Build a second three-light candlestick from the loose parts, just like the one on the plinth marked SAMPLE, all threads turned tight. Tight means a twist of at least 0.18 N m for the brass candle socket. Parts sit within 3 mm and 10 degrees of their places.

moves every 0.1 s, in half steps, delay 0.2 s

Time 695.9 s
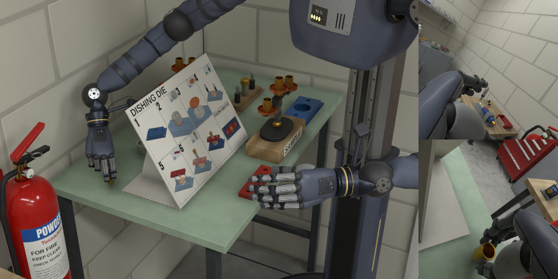C531 R424736604500600500520500402019t515530624i524565625m506564625r491541558l479540553e474651662 L524673503411518542546532583096t515512623i521394624m504394625r487393622l472396602e654665521

R500394486498504499500e483440544
R499394483498504499500
R500396478r500501499l500501499
R499396473501502498500
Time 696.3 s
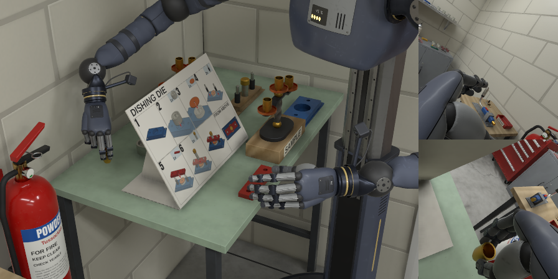C531 R424716602500600500517500402019t515530624i524565625m506564625r490542557l479541552e472640672 L524673503411518542546532583096t515512623i521394624m504394625r487393622l472396602e654665521

R499400466
R503404456
R509410446498504499500
R516418441500508500500
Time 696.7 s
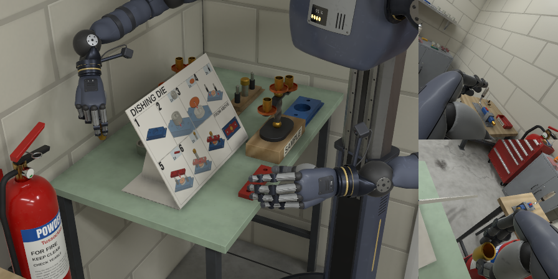C531 R424694595500600501516501401019t515530624i524565625m506564625r490542556l478542551e469631676 L524673503411518542546532583096t515512623i521394624m504394625r487393622l472396602e654665521

R518434447500510500500
R518452459500510500500
R511474476498506499500
hold
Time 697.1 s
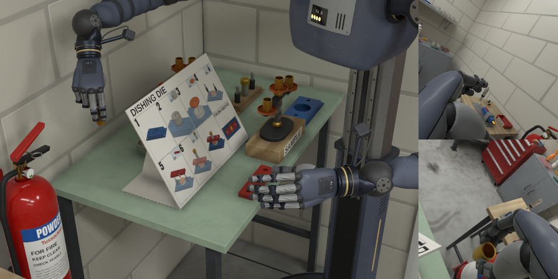C531 R427678584500600500510500401019t515530624i524565625m506564625r490542556l478542551e466628673 L524673503411518542546532583096t515512623i521394624m504394625r487393622l472396602e654665521

hold
R500500500
hold
B500500494
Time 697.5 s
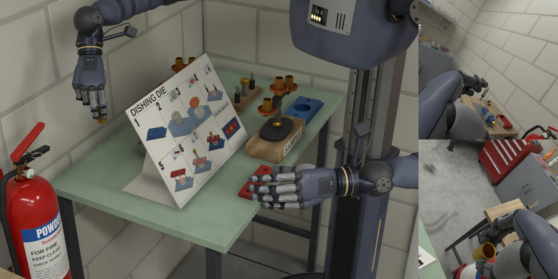C531 R428676582500600500509500400019t515530624i524565625m506564625r490542556l478542551e466628672 L524673503411518542546532583096t515512623i521394624m504394625r487393622l472396602e654665521

B500500482
B500500469
R498500506 L498498503 B500500457
R499500506500502500500 B500500447
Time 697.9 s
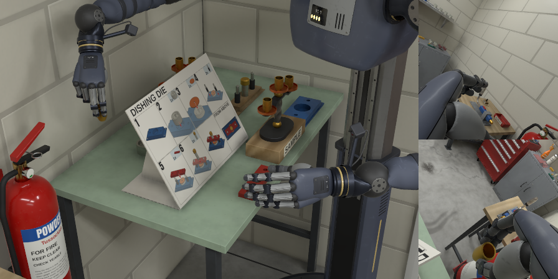C531 R428676586500600500505500400019t515530624i524565625m506564625r490542556l478542551e467628674 L521673505412518545548532582096t515512623i521394624m504394625r487393622l472396602e652665520

R500500504 L498500503 B500500438
R501500503 L499500502 B500500431
R501498503 B500500426
B500500423
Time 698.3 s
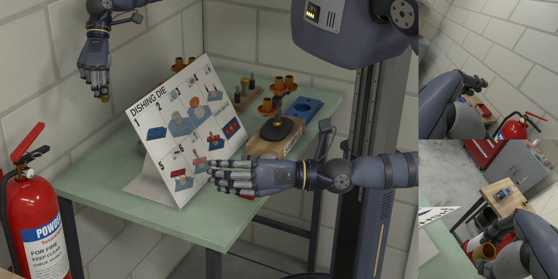C531 R426676614500600500488500401019t515530624i524565625m506564625r490542556l478542551e478627692 L504673518421518559561532573096t515512623i521394624m504394625r487393622l472396602e638665511

B500500423
L500500502 B500500424
B500500428
B500500434
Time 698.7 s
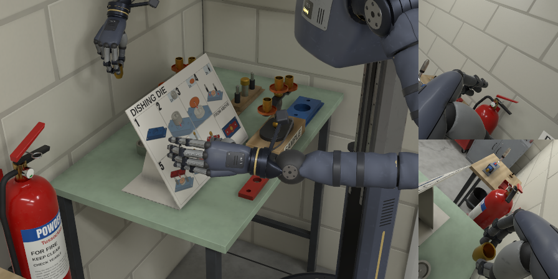C531 R431676651500600500466500406019t515530624i524565625m506564625r490542556l478542551e500627715 L485673540437518575576532557096t515512623i521394624m504394625r487393622l472396602e614665502

L502500498 B500500442
B499500451
R500498496 L502500496 B499500462
B500500474
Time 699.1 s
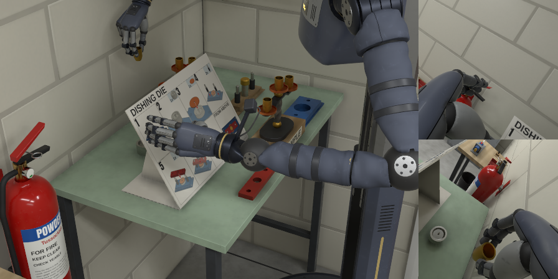C531 R442676680500600500448500414019t515530624i524565625m506564625r490542556l478542551e523627730 L474673561452518586586532541096t515512623i521394624m504394625r487393622l472396602e592666499

B500500487
R497500494 L500500496
hold
hold
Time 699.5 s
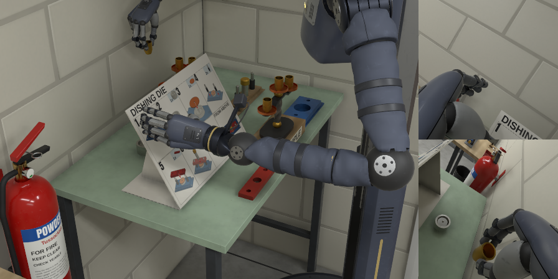C531 R448676690500600500443500418019t515530624i524565625m506564625r490542556l478542551e534627735 L471673568458519589588532535096t515512623i521394624m504394625r487393622l472396602e583665499

hold
hold
R502504502
R507522511500496500500
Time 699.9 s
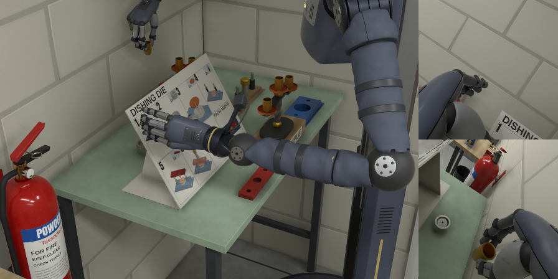C531 R447676689500600500443500418019t515530624i524565625m506564625r490542556l478542551e533628735 L472673568458518589588532535096t515512623i521394624m504394625r487393622l472396602e583665499

R516544523500492500500
R525564534500490500500
R530578543500488500500
R533584547500490500500
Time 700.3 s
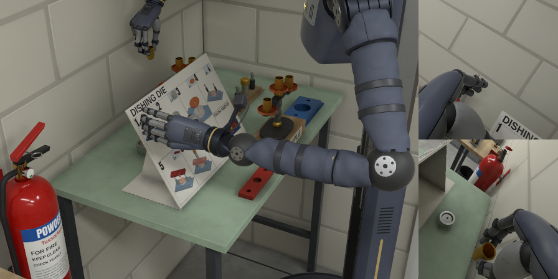C531 R450683692500600500446500416019t515530624i524565625m506564625r490542556l478542551e535628736 L471673568458518589588532535096t515512623i521394624m504394625r487393622l472396602e583665499

R535582545500492500500
R530566537
R523548528
R514524517
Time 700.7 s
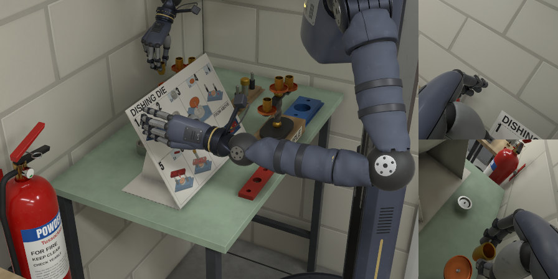C531 R457700702500600500452500412019t515530624i524565625m506564625r490542556l478542551e540632736 L471673568458519589588532535096t515512623i521394624m504394625r487393622l472396602e583665499

hold
R500500500502498500500
R500500498
R500498500500500500500
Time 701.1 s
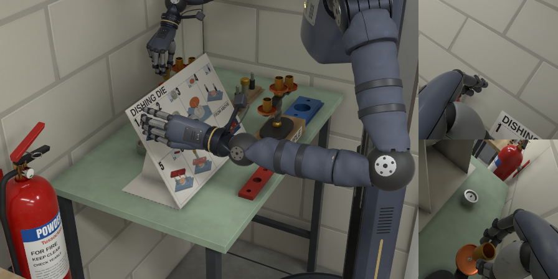C531 R459705705500600500452500412019t515530624i524565625m506564625r490542556l478542551e542633736 L472673568458518589588532535096t515512623i521394624m504394625r487393622l472396602e583665499

hold
R502500500
R502504500
R500508500498500502500
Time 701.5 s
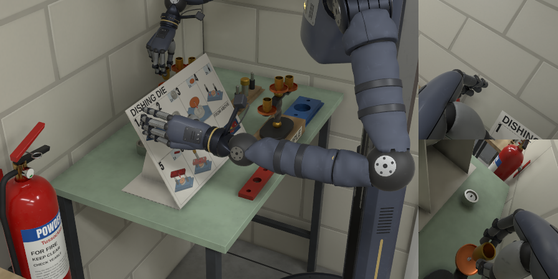C531 R459705705500600500452500412019t515530624i524565625m506564625r490542556l478542551e542633736 L471673568458518589588532535096t515512623i521394624m504394625r487393622l472396602e583665499

R500512502496500502500
R500512502
R500510502498500500500
R502510500496500502500
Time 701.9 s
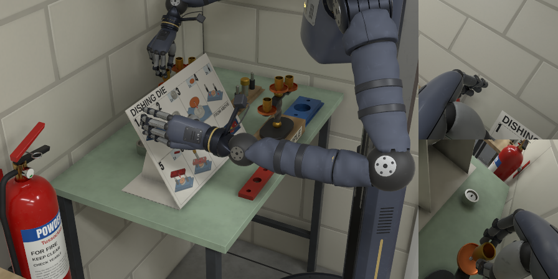C531 R459707705499600498452498412019t515530624i524565625m506564625r490542556l478542551e542634736 L471673568458518589588532535096t515512623i521394624m504394625r487393622l472396602e583665499

R502510500
R500510500
R500510500
R500512500
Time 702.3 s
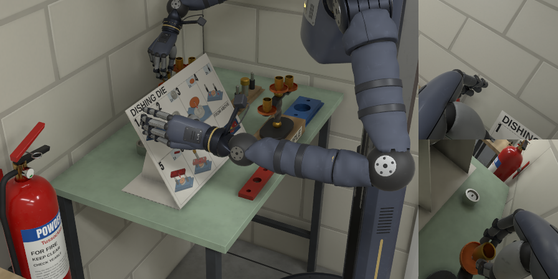C531 R459710705498600497452496412019t515530624i524565625m506564625r490542556l478542551e542636735 L472673568458518589588532535096t515512623i521394624m504394625r487393622l472396602e583665499

R500510500
R500508500
hold
hold
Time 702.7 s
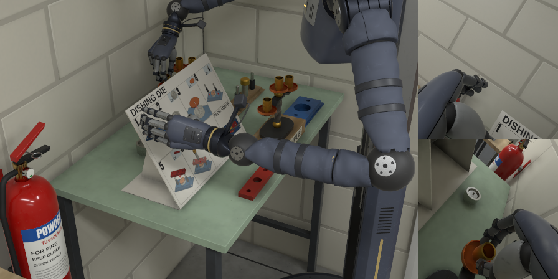C531 R459712705498600497452496412019t515530624i524565625m506564625r490542556l478542551e542637735 L471673568458518589588532535096t515512623i521394624m504394625r487393622l472396602e583665499

hold
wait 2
Re505520491
Re511534485
Re510538483
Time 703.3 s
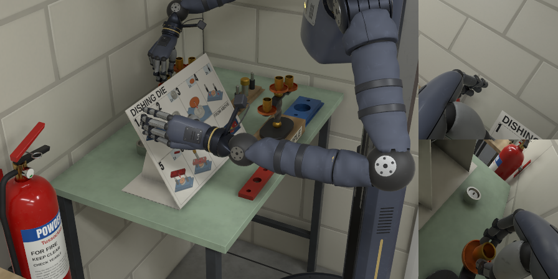C531 R459712705498600497452496412019t515530624i524565625m506564625r490542556l478542551e542638734 L472673568458518589588532535096t515512623i521394624m504394625r487393622l472396602e583665499

Re508538481
Re508538479
Re506538477
Re504534478
